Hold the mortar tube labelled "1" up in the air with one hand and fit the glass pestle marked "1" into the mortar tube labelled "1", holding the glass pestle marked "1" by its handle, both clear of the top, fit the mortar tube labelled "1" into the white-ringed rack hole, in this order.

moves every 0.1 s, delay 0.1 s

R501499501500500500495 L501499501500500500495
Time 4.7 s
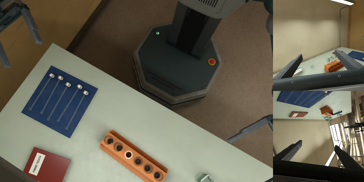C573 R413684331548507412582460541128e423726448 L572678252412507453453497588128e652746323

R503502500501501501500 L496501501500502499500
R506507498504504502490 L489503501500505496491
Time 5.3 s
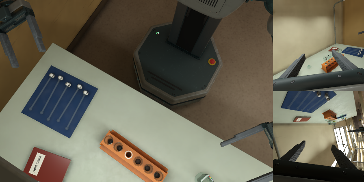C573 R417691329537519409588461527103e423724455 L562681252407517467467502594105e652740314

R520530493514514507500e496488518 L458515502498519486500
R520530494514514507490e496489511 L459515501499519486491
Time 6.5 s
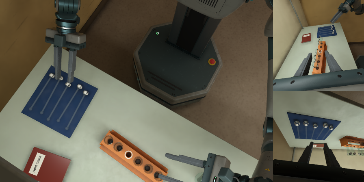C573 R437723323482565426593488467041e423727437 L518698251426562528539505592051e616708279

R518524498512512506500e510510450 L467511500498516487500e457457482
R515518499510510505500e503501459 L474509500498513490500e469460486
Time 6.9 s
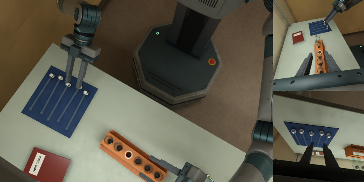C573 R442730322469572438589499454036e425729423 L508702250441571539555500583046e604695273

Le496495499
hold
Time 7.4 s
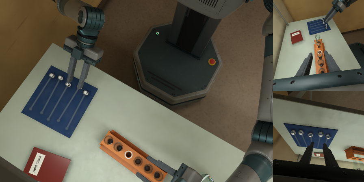C573 R442731322468573439588500453036e425729422 L508702250442572539556500583046e604694273

hold
R501499501 L501498502
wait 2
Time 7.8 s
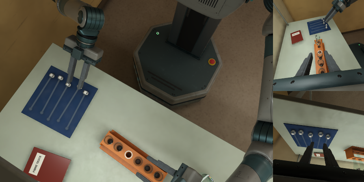C573 R443731322468573439588500453036e425729422 L508702251442572539556500583046e604694273

hold
R502504501500500501488e498498502 L499506503
R503509501e496496505 L496513506
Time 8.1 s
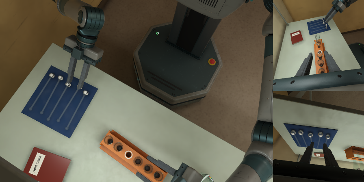C573 R443731322468573439588500453036e425729422 L508702251442572539556500583046e604694273

R503514501e494494509 L492523509
R503516502 L489529510
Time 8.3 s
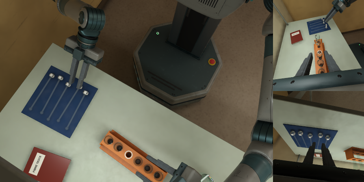C573 R443733323468573439588500453024e424728423 L507704251442572538556500583046e604696274

R502517502 L489533511
R502516501 L489531510
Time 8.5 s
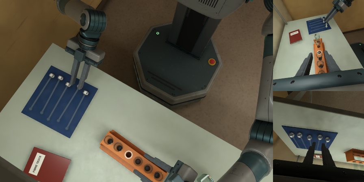C573 R443736323467573440588500453024e424728425 L504710253442572539556500583046e603700275

R501513501 L491526508
R501511501 L492519507
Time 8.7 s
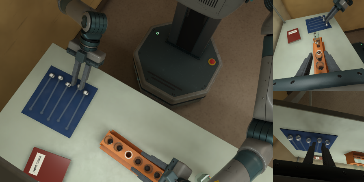C573 R444739323468573439588500453024e424729427 L503716255443572539556500583046e603703276

R501508501 L495513505
R500506500 L497508504
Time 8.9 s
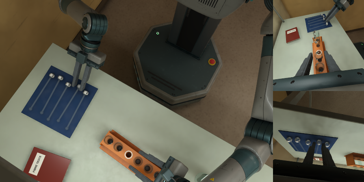C573 R444741323468573439588500453024e425730428 L501719256442572539556500583046e602704277

R500504500
hold
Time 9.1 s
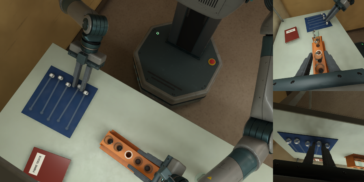C573 R444742323468573439588500453024e425730428 L500721256442572539556500583046e602705277

hold
R501499501
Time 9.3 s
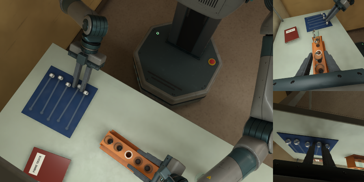C573 R443743323468573439588500453024e425730428 L500721256442572539556500583046e602705277

hold
R501499501
hold
R501499501500500500476 L501499500500500500460
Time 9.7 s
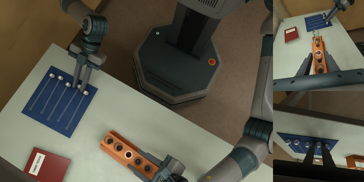C573 R444743323468573439588500453024e425730428 L500721256442572539556500583046e602705277

L501499500500500500460
L501499501500500500460
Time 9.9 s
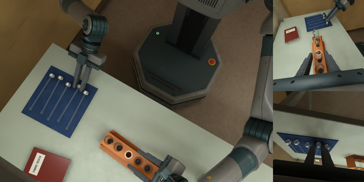C573 R444743323468573439588500453019e425730428 L500721256442572539556500583029e602705277

L501499501500500500490
L501499501500500500490
R501496500 L501496501500500500490
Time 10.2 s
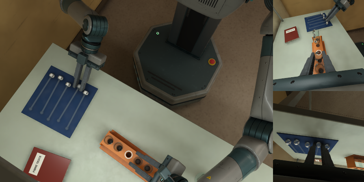C573 R444743323468573439588500453019e425730428 L500721256442572539556500583029e602705277

R501491500 L501491501
R501481500500500499500 L500482501
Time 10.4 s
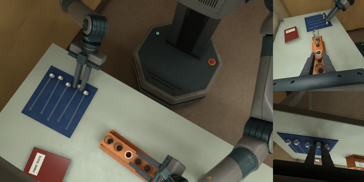C573 R444742323468573439588500453019e425730428 L500720256443572539556500583029e602704277

R501472499501501498500e492488480 L501475501
R503465496501504494500e487478469 L501469501
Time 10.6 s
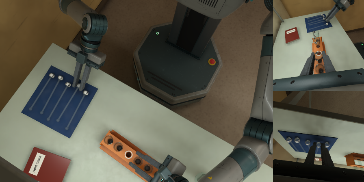C573 R444737323468573440588499453019e424728425 L500716256442572539556500583029e602702276

R506461493502508491500e482468460 L501467501
R509458491502511487500e481460454 L501464500
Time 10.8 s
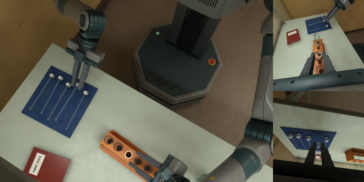C573 R444731321470575442586495449019e421723419 L501711256443572539556500583029e601699275

R510455489502513485500e482455452 L500460500
R510454489503513484500e483452455 L501456501
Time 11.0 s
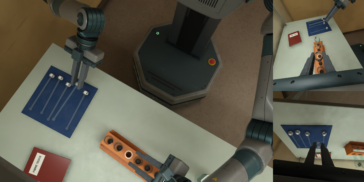C573 R446724319472579445581489443019e418716410 L500704256443572539556500583029e600696274

R510455489503513484500e486451459 L501455501
R508461491502511486500e488456471 L501460501
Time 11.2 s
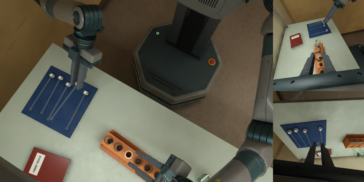C573 R448716317475582449575483436019e415707403 L500696256443572539556500583029e599691273

R507470493501509489500e491464480 L501469501
R504482496e494478490 L501481501e498485497
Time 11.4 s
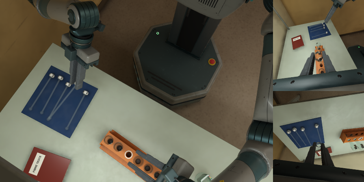C573 R449710316479585451569478431019e414700398 L500690256443572539556500583029e597688272

R503491499500502497500
R502497500
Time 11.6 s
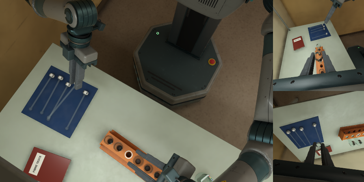C573 R449708315480585452568476430019e413697397 L500688256443572539556500583029e598686271

L501499501
hold
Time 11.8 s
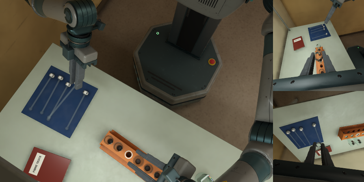C573 R449708315480585452567476430019e413697397 L501688256443572539556500583029e598685271

R501498500500501500500
R506491497500503497500e500489491 L499499502
R513481491501505494500e499476482 L498499503
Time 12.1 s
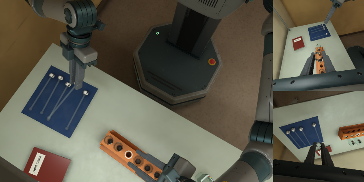C573 R450708315480585452567476430019e413696396 L500688256443572539556500583029e598686271

R522468484502508490500e499457470 L496499504
R528458479502511486500e501444465 L496500505
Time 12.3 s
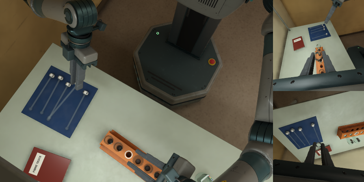C573 R452704313482586453563474427019e413690392 L500688256443572539556500583029e598685271

R532451475502514484500e502435465 L495500505
R532449474502515483500e505432469 L495499505
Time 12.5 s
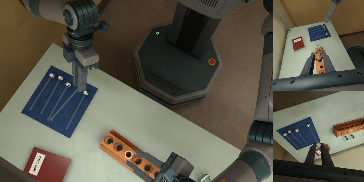C573 R457697309486589456556470422019e413678385 L499689257443572539556500583029e597686271

R532449474502514483500e506430475 L494499506
R530450474502514482500e509432481 L494499506
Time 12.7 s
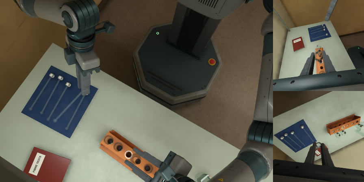C573 R463688304491591459545467417019e414666380 L498689258443572539556500583029e596686271

R528451474502514482500e511436485 L493500507
R526453474501515482500e514451484 L494499506
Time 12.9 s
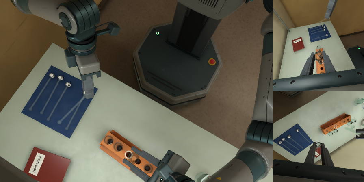C573 R468680300497592461534464413019e416654377 L497689258443572539556500583029e595686272

R525455474501515483500 L494500506
R524457473502515483500 L494499506
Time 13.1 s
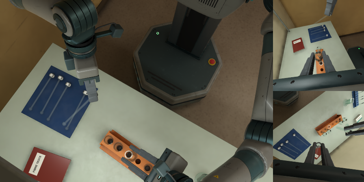C573 R472672295504593462521463410019e419647374 L495689259443572539556500583029e594686272

R522460473502515483500 L494499506
R521463474502515483500 L494499506
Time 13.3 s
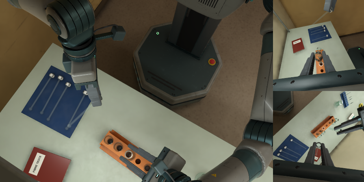C573 R477664290510593464509463408019e423643370 L494689260443572539556500583029e594686272

R519465475501514483500 L495499505
R518467475501514483500 L496499505
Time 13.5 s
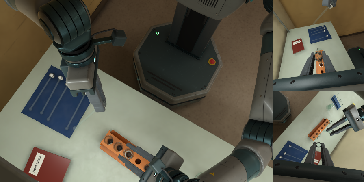C573 R480658285516592464497464407019e427640366 L493689261443572539556500583029e593686272

R517471475501515483500 L498499503
R516474476502515483500
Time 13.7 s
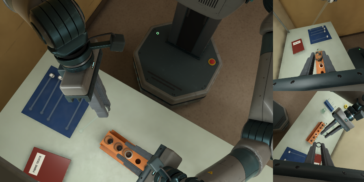C573 R483652281523590464485466407019e430638363 L492689262443572539556500583029e593686272

R515478477502515483500
R513481477502515483500
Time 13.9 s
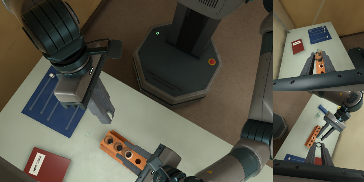C573 R486648277529588463473470408019e432637361 L492689262443572539556500583029e593686272

R512484478502515483500
R512487479502515483500
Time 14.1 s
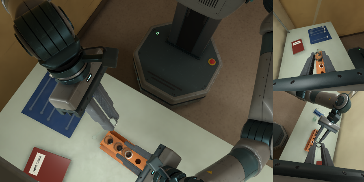C573 R489645272534586462462475411019e434637359 L492689262443572539556500583029e593686272

R511490480502515483500
R510493481501515483500
